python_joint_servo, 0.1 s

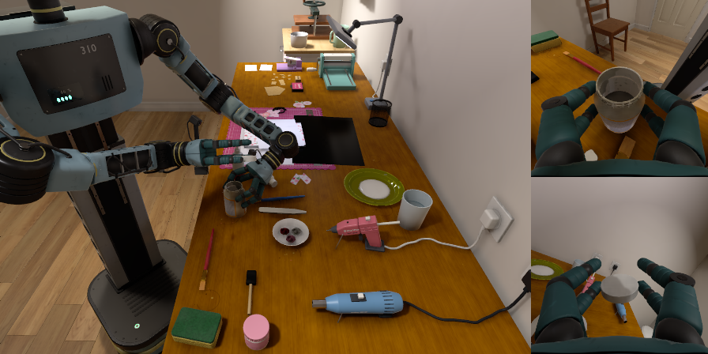R joints 72 -3 -116 95 142 78 -4, 447 203 292, 81 56 18, 42 -76 49, 47, tips 19 -32 131, 19 31 131, -19 32 131, -19 -32 131. L joints -4 36 0 81 97 -96 -16, 350 247 69, -12 -88 -46, -99 14 0, 53, tips 19 34 130, 19 -35 131, -19 -37 131, -19 36 131. Torso joints 745. Camera 949 -197 711, -57 54 -61, 69 72 -1
right.servo_j([1.260, -0.057, -2.033, 1.666, 2.475, 1.361, -0.076])
right.gripper.move(0.047)
right.move_thumb(0.019, -0.032, 0.131)
right.move_index(0.019, 0.031, 0.131)
right.move_middle(-0.019, 0.032, 0.131)
right.move_ring(-0.019, -0.032, 0.131)
left.servo_j([-0.063, 0.626, -0.002, 1.420, 1.691, -1.681, -0.275])
left.gripper.move(0.053)
left.move_thumb(0.019, 0.034, 0.130)
left.move_index(0.019, -0.035, 0.131)
left.move_middle(-0.019, -0.037, 0.131)
left.move_ring(-0.019, 0.036, 0.131)
torso.move(0.745)

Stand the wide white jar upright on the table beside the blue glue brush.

right.servo_j([1.260, -0.057, -2.032, 1.666, 2.476, 1.360, -0.076])
right.move_index(0.019, 0.032, 0.131)
right.move_middle(-0.019, -0.008, 0.116)
right.move_ring(-0.019, 0.008, 0.116)
left.servo_j([-0.062, 0.626, -0.005, 1.418, 1.687, -1.679, -0.275])
left.gripper.move(0.039)
left.move_thumb(0.019, 0.030, 0.129)
left.move_index(0.019, -0.028, 0.130)
left.move_middle(-0.019, -0.029, 0.130)
left.move_ring(-0.019, 0.028, 0.130)
